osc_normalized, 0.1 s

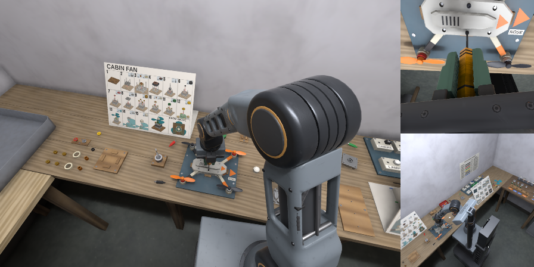R 382 195 123, 0 0 -100, 18 -98 0, 17. Base. Head 8 52. Camera 14 177 748, 61 9 -79, 14 -99 0

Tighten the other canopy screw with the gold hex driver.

[0.001, -0.003, 0.000, -0.005, 0.003, -0.329, 1.00, 0.000, 0.000, 0.000, 0.000, 0.000]
